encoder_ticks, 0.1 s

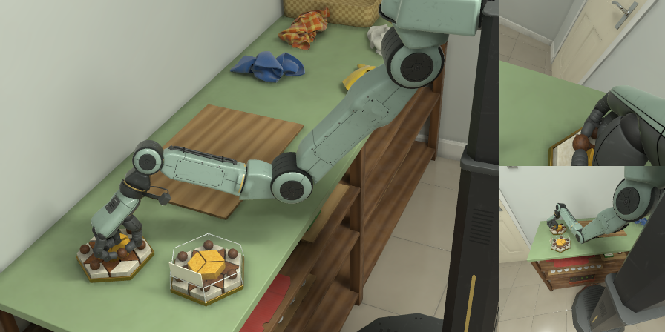R joints -24 36 75 18 -78 -30, 682 359 844, 0 0 -100, 57 82 0, 10, tips 22 35 129, 24 75 130, 8 53 80, -13 50 71. Torso joints 582. Base. Camera -228 1336 1996, 39 -72 -58, -90 -42 -8
1772,2454,2901,2257,1156,1711,10,22,35,129,24,75,130,8,53,80,-13,50,71,582,0,0,2048

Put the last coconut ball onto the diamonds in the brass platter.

1774,2454,2901,2258,1155,1710,6,22,37,128,25,71,129,8,53,80,-13,50,71,582,0,0,2048
